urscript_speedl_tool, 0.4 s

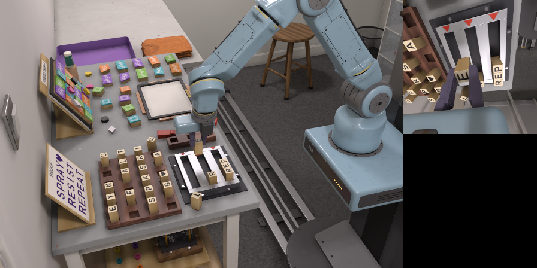R -20 704 954, -9 99 12, 96 5 28, 20. Base. Camera 794, -2 58 81, 100 3 0

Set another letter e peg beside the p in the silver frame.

speedl(in_tool([-0.029, 0.138, 0.015, -0.10, 0.00, -0.01]), a=5)
rq_move(253)
set_base([0.000, 0.000, 0.000])
